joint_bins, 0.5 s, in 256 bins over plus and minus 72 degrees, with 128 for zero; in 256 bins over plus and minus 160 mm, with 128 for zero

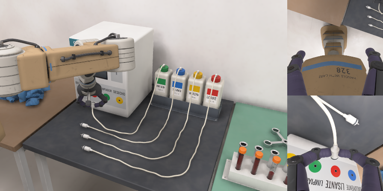R joints 82 51 -97 98 -61 -21 35, 469 -342 76, 35 3 -94, -12 99 -2, 9, tips 0 -13 129, 0 12 129. L joints 155 -18 -137 57 66 96 21, 282 -32 493, 0 0 -100, 0 -100 0, 126, tips 0 75 146, 0 -74 147. Torso joints 496. Camera -465 -602 695, 86 5 -51, 7 -100 2

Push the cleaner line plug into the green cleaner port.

128 118 129 112 118 124 166 0 128 124 132 128 133 133 128 128 128 128 128 128 128 255 128 128 128 128 128 128 128
